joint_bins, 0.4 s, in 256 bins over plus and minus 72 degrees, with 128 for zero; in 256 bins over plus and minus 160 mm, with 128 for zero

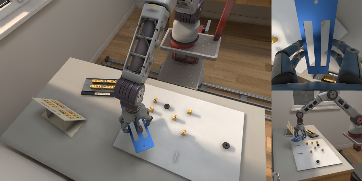R joints 5 44 82 0 54 44, 939 -53 98, -1 0 -100, 66 -75 -1, 74, tips 18 -43 147, 18 47 147, -18 47 147, -18 -43 146. Torso joints 386. Camera 1184 109 758, -50 -29 -82, -39 92 -8

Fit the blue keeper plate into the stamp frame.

142 122 140 128 122 169 120 128 128 128 128 129 128 128 128 128 128 127 128 128
